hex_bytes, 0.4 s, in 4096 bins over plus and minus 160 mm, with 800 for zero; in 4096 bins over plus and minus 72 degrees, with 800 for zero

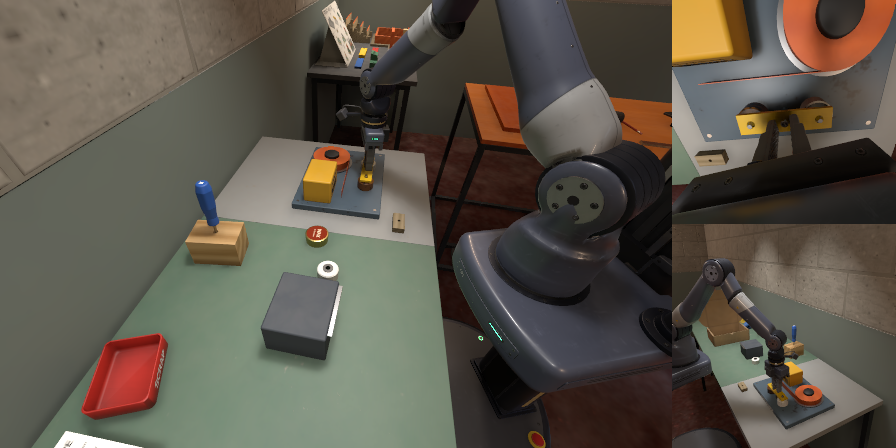R 108 463 762, 0 100 -1, -4 1 100, 19. Base. Camera 534, 2 68 73, 100 -3 0

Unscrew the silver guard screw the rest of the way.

7FB7FC7FE7FB7FEBD0EDC800800800
